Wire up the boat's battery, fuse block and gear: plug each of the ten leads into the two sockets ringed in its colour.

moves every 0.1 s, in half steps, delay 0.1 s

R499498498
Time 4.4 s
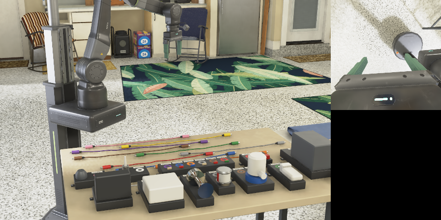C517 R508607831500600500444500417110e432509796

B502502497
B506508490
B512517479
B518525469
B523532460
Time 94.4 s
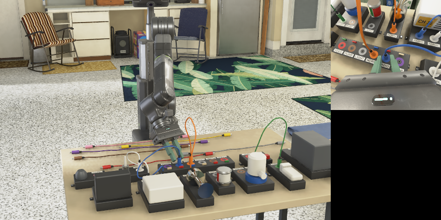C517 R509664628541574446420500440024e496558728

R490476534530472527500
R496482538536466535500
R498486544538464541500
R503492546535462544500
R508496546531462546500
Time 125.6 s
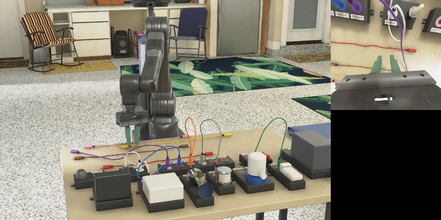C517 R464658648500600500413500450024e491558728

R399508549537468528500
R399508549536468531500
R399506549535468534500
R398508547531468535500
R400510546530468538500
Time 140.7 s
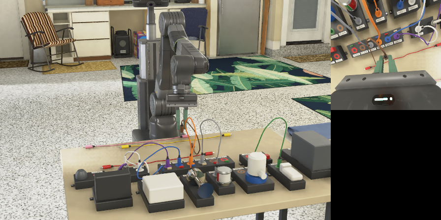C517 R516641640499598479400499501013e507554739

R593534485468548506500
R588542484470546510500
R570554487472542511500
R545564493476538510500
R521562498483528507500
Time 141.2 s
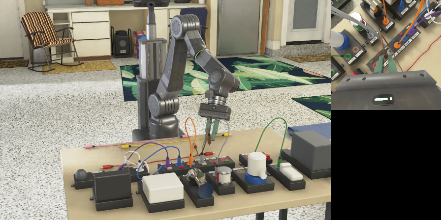C517 R540652635477587456410498544013e521558735

R504554500491518504500
R499532503494510502500
hold
hold
hold
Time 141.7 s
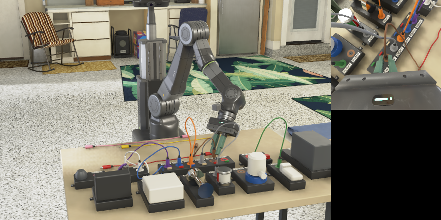C517 R543663635466582453418499558013e529563729

hold
hold
hold
R496500500
hold
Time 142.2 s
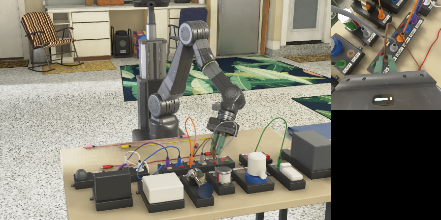C517 R543663635466582453418499558013e529563729

R496498501
hold
R498498501
hold
hold
R498502501
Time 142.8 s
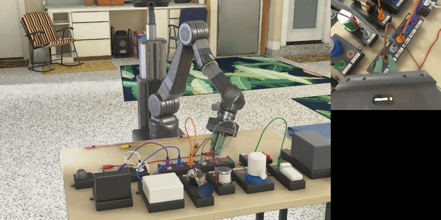C517 R542663635466582453418499558013e529563729

R498506501
R499510503
R499514503
R499518503
R498520501
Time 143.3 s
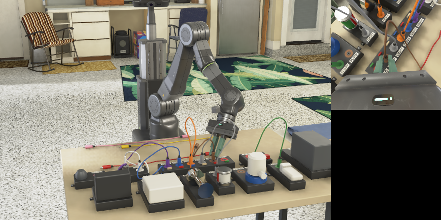C517 R542666635466582453418499558013e529564728

R498524501
R498528501
R498524501
hold
hold
R498510501
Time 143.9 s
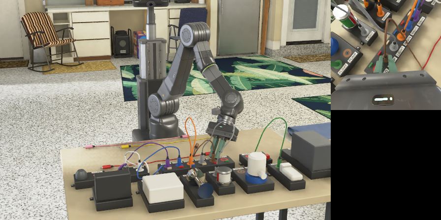C517 R542668635466581452418500558013e530565727

R498500501506500498511
R498496501
hold
hold
hold
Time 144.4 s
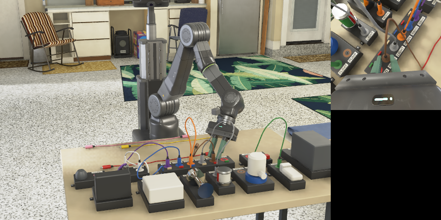C517 R542667635466582453418499558024e530565727

hold
hold
hold
R508478514503498497500
R514458529508496493500
R509456544522494485500
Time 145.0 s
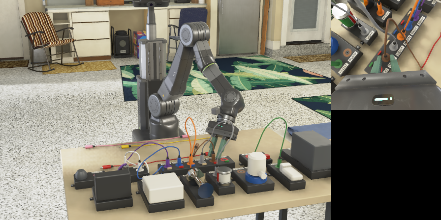C517 R543666636467583454418499557024e529564729

R502466555538490476500
R493478569547486471500
R484488579550484469500
R479498582553484470500
R476506581555484472500
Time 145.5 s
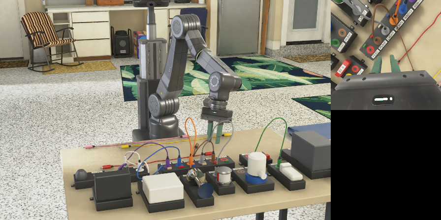C517 R543658652490598483412500548024e519557738

R473508579556484473500
R472510580557484475500
R470514581558484477500
R471516578558484479500
R472518571554486483500
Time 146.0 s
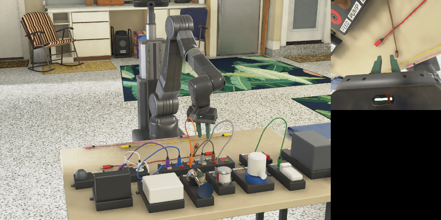C517 R536660674513593534406500534024e513558732

R475520562547488488500
R481528544535490490500
R489534526523494493500
R494524513512496497500
hold
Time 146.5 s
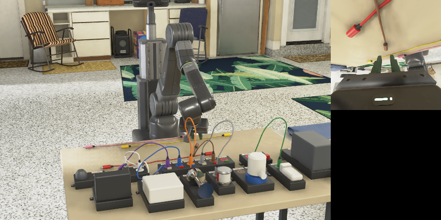C517 R530667687518572568403501524024e513565719

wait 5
R501500502
hold
R501500502
hold
hold
R501516502500502500500
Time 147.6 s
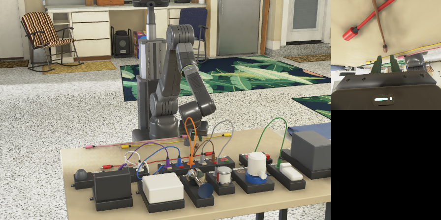C517 R530669688517571569403500523024e514566718

R501532504500504500500
R499532503
R499524503
hold
R501502502
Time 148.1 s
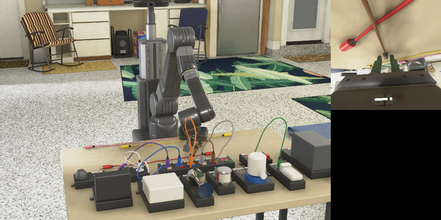C517 R531675688518570569403500525024e515568714

R500500500498502501476
hold
R499498503500500500500
hold
hold
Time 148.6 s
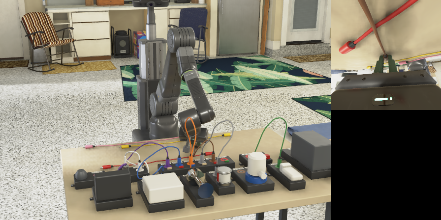C517 R531676688518571568403500526012e515568714

hold
R502474495496500501500
R507452484488500503500
R518452458472500507500
R529464432459500512500
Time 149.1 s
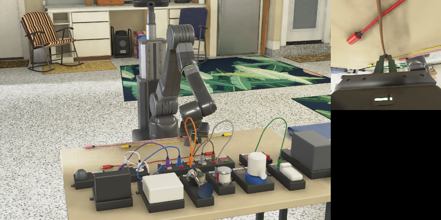C517 R532669685517576563403500526012e514566718

R540474415451500513500
R541480408446500515500
R542482404444500516500
R543484401443500514500
R542488399441500515500
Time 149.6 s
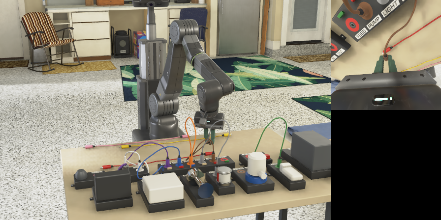C517 R543663660505598521403499526012e518562727

R543488401441500515500
R543488401441500515500
R541490402442500517500
R541492402444500516500
R541494402443500514500
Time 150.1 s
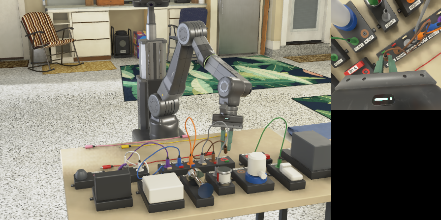C517 R556659630489592464404499526012e529565727

R539498409447500512500
R536502421453500512500
R525516443465498510500
R515528466478498504500
R505520485490500502500
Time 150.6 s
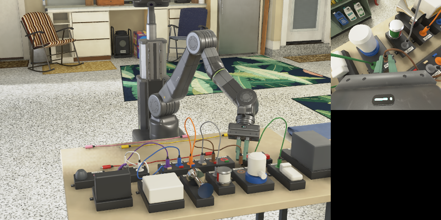C517 R564661612482573434404500526012e536572720

hold
R496500501
hold
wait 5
R497498503
hold
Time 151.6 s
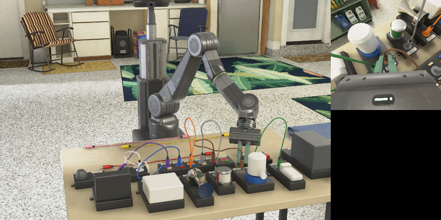C517 R565663611481571432404500527012e537574718

hold
hold
R497502499
R497504499
R498510501
R496512501
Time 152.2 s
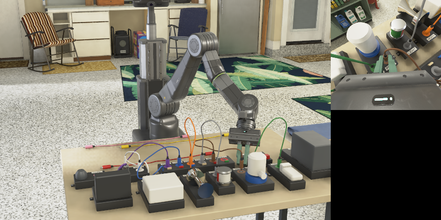C517 R564664611481571432404500527012e537574718

R498508501
hold
hold
R498506501
R498508501
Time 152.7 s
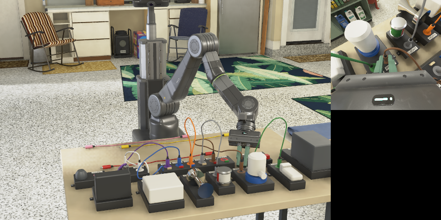C517 R564665611481571432404500527012e538575717

hold
hold
hold
R498512501
R498520501
R498526501
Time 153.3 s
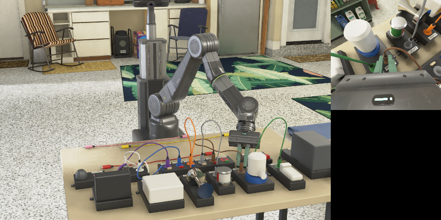C517 R564666611481570431404500527012e538575717

R498530501
R497530499
hold
hold
R498510501
R498498501504500499512
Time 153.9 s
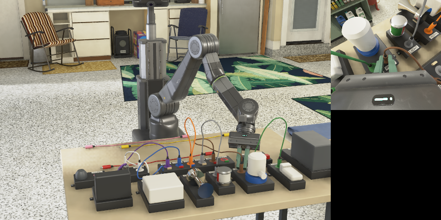C517 R564667611481569431404500527012e538576716

R498496501
hold
hold
hold
hold
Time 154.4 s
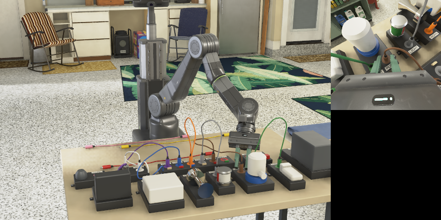C517 R564667610481571432404500527024e538575716

hold
hold
R504480520
R509460539
R513442555
R513434566504502499500
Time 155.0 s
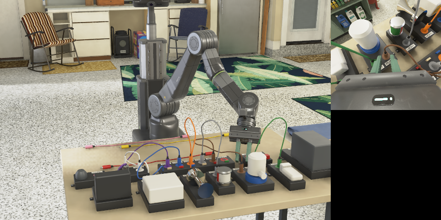C517 R566661616481571432404500527024e537572720

R511426577514508497500
R508426585527516492500
R507430588537522485500
R503434589543526483500
R501436590544528480500
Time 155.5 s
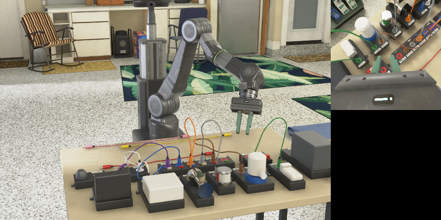C517 R568642638480585451408501539024e532561736

R500438592545528478500
R498444598544528474500
R497454600541528473500
R494470605540528471500
R495490607539528467500
